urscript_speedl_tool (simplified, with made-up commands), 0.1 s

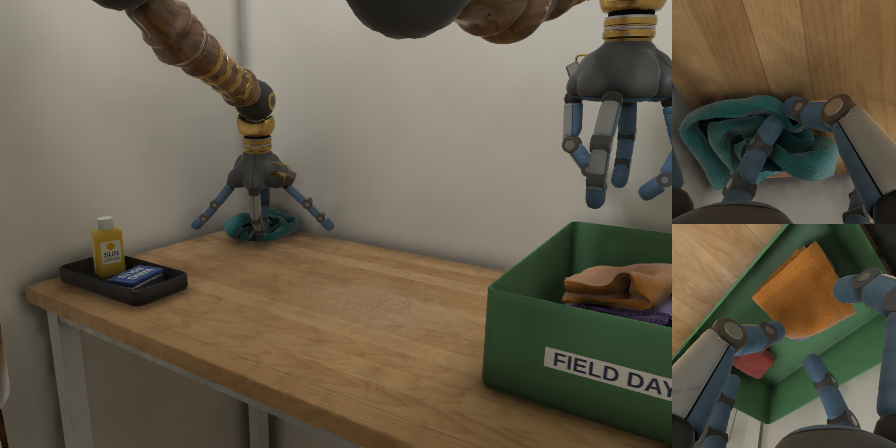R 366 132 741, 0 100 0, 82 0 -57, 37, tips 0 -12 179, 73 0 179, 0 44 179, -91 0 179. L -162 317 1184, 0 99 11, -6 11 -99, 8, tips 0 13 179, 146 0 157, -1 -15 179, -143 0 161. Base. Camera 339, 0 25 97, 100 0 0

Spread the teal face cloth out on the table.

right: speedl(in_tool([0.000, 0.000, 0.000, 0.00, 0.00, 0.00]), a=5)
right: rq_move(207)
right: set_thumb([0.000, 0.000, 0.000])
right: set_index([0.000, 0.000, 0.000])
right: set_middle([0.000, 0.000, 0.000])
right: set_ring([0.000, 0.000, 0.000])
left: speedl(in_tool([-0.002, -0.008, 0.000, 0.00, 0.00, 0.00]), a=5)
left: rq_move(255)
left: set_thumb([0.000, -0.013, 0.004])
left: set_index([0.000, 0.000, 0.000])
left: set_middle([0.002, 0.010, 0.000])
left: set_ring([0.000, 0.000, 0.000])
set_base([0.000, 0.000, 0.00])
